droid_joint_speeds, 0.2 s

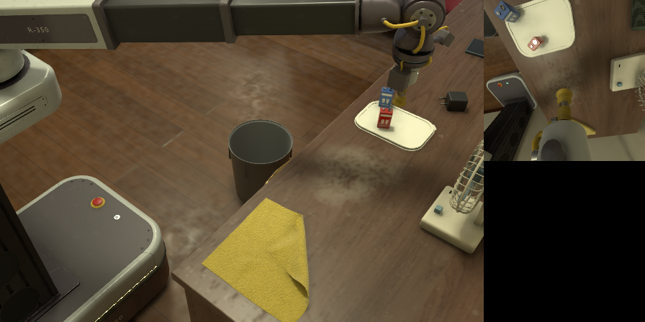R joints 63 97 215 193 0 -97 -63, 451 -784 944, 0 0 -100, 0 -100 0, 40. Torso joints 525. Camera -307 -1056 1560, 53 47 -71, 64 -76 -2

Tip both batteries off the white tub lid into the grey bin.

[-0.20, -0.13, 0.048, 0.050, 0.00, 0.13, 0.20, 0.00, 0.000]
